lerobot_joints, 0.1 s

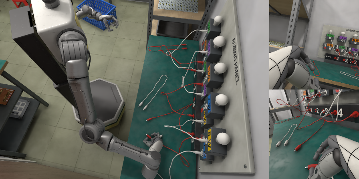R joints -16 46 36 71 100 -93 -38, 280 -632 815, -12 66 -74, 98 18 0, 11, tips 17 31 122, 18 70 124, 7 47 80, -11 43 71. L joints -31 21 4 140 83 -48 -7, 359 186 940, 17 -84 -52, -90 8 -43, 11, tips 17 -32 122, 18 -70 124, 7 -47 80, -11 -44 71. Torso joints 796. Base. Camera 142 -787 1868, 15 42 -90, 92 -38 -2
{"right_j1.pos": -15.5, "right_j2.pos": 46.3, "right_j3.pos": 36.0, "right_j4.pos": 70.5, "right_j5.pos": 99.6, "right_j6.pos": -93.1, "right_j7.pos": -37.9, "right_grip.pos": 10, "right_thumb_x.pos": 16.5, "right_thumb_y.pos": 31.4, "right_thumb_z.pos": 121.9, "right_index_x.pos": 18.0, "right_index_y.pos": 70.3, "right_index_z.pos": 123.8, "right_middle_x.pos": 6.6, "right_middle_y.pos": 46.7, "right_middle_z.pos": 80.4, "right_ring_x.pos": -11.1, "right_ring_y.pos": 43.2, "right_ring_z.pos": 70.9, "left_j1.pos": -30.9, "left_j2.pos": 20.7, "left_j3.pos": 4.0, "left_j4.pos": 139.7, "left_j5.pos": 82.8, "left_j6.pos": -48.4, "left_j7.pos": -7.2, "left_grip.pos": 10, "left_thumb_x.pos": 16.5, "left_thumb_y.pos": -31.6, "left_thumb_z.pos": 122.2, "left_index_x.pos": 17.8, "left_index_y.pos": -70.2, "left_index_z.pos": 123.9, "left_middle_x.pos": 7.1, "left_middle_y.pos": -47.1, "left_middle_z.pos": 79.6, "left_ring_x.pos": -10.8, "left_ring_y.pos": -43.9, "left_ring_z.pos": 70.9, "t1.pos": 796.2, "forward.pos": 0.0, "left.pos": 0.0, "turn_left.pos": 0.0}

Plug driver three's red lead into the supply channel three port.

{"right_j1.pos": -14.7, "right_j2.pos": 46.0, "right_j3.pos": 35.4, "right_j4.pos": 68.9, "right_j5.pos": 99.1, "right_j6.pos": -92.9, "right_j7.pos": -39.2, "right_grip.pos": 10, "right_thumb_x.pos": 16.1, "right_thumb_y.pos": 31.6, "right_thumb_z.pos": 121.9, "right_index_x.pos": 17.6, "right_index_y.pos": 70.7, "right_index_z.pos": 123.8, "right_middle_x.pos": 6.6, "right_middle_y.pos": 46.8, "right_middle_z.pos": 80.7, "right_ring_x.pos": -11.1, "right_ring_y.pos": 43.2, "right_ring_z.pos": 71.0, "left_j1.pos": -30.9, "left_j2.pos": 20.7, "left_j3.pos": 4.0, "left_j4.pos": 139.7, "left_j5.pos": 82.8, "left_j6.pos": -48.4, "left_j7.pos": -7.2, "left_grip.pos": 11, "left_thumb_x.pos": 16.1, "left_thumb_y.pos": -31.8, "left_thumb_z.pos": 122.2, "left_index_x.pos": 17.9, "left_index_y.pos": -70.5, "left_index_z.pos": 123.0, "left_middle_x.pos": 7.1, "left_middle_y.pos": -47.2, "left_middle_z.pos": 79.8, "left_ring_x.pos": -10.8, "left_ring_y.pos": -44.0, "left_ring_z.pos": 70.8, "t1.pos": 796.2, "forward.pos": 0.0, "left.pos": 0.0, "turn_left.pos": 0.0}
